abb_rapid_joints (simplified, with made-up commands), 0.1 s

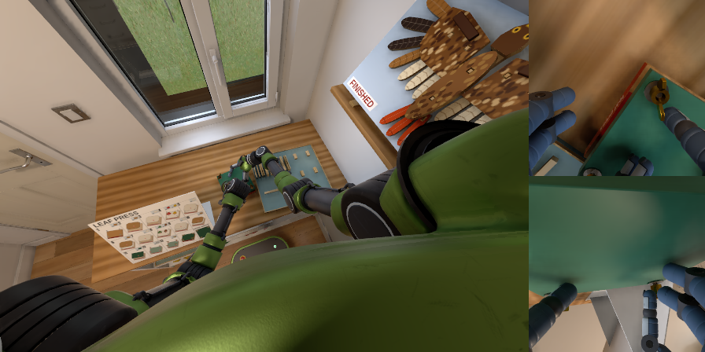R joints -5 19 48 65 -54 149, 524 0 868, -34 69 -64, -92 -37 9, 74, tips 0 -45 145, 12 48 146, -12 44 147. L joints -39 -2 90 -37 -77 -104, 419 26 879, -3 -2 -100, 84 54 -4, 77, tips 0 50 146, 12 -45 146, -12 -45 147. Torso joints 787. Base. Head -20 64. Camera 87 -21 1771, 41 -14 -90, -34 -94 0
T_ROB_R: MoveAbsJ [-5.0,19.0,47.7,65.1,-54.4,149.3], v10, fine, tool0;
T_ROB_R: g_MoveTo 74.0;
T_ROB_R: Set_thumb [0.0,-44.9,144.8];
T_ROB_R: Set_index [11.5,48.3,146.0];
T_ROB_R: Set_middle [-11.5,44.1,146.5];
T_ROB_L: MoveAbsJ [-38.6,-1.8,90.1,-36.5,-77.4,-103.9], v10, fine, tool0;
T_ROB_L: g_MoveTo 77.2;
T_ROB_L: Set_thumb [0.0,49.6,145.6];
T_ROB_L: Set_index [11.5,-44.9,146.4];
T_ROB_L: Set_middle [-11.5,-44.6,146.8];
Set_torso [786.8];
Set_base [0.0,0.0,0.0];
Set_head [-19.6,64.5];

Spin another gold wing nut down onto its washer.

T_ROB_R: MoveAbsJ [-5.3,19.2,45.7,65.3,-53.4,147.7], v100, fine, tool0;
T_ROB_R: g_MoveTo 72.9;
T_ROB_R: Set_thumb [0.0,-45.4,145.4];
T_ROB_R: Set_index [11.5,43.7,146.8];
T_ROB_R: Set_middle [-11.5,44.0,146.5];
T_ROB_L: MoveAbsJ [-41.8,-3.5,92.0,-36.8,-79.4,-101.6], v150, fine, tool0;
T_ROB_L: g_MoveTo 75.5;
T_ROB_L: Set_thumb [0.0,48.1,145.7];
T_ROB_L: Set_index [11.5,-45.2,146.5];
T_ROB_L: Set_middle [-11.5,-44.9,146.8];
Set_torso [785.7];
Set_base [0.0,-0.1,0.0];
